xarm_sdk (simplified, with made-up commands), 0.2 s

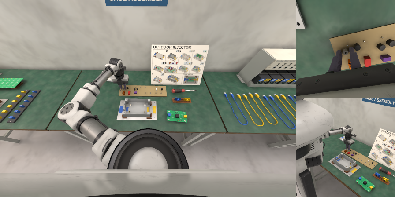R 772 201 26, 0 0 -100, -1 -100 0, 21. Base. Head 0 55. Camera 242 0 629, 57 0 -82, 0 -100 0
arm.set_servo_cartesian([771.8, 200.7, 25.5, -180.0, -0.1, -0.8])
arm.set_gripper_position(163)
base.move(0.0, 0.0, 0.0)
head.move(0.0, 55.0)

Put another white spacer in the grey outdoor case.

arm.set_servo_cartesian([772.1, 200.5, 23.2, -180.0, -0.1, -0.8])
arm.set_gripper_position(63)
base.move(0.0, -0.1, 0.0)
head.move(0.0, 54.9)
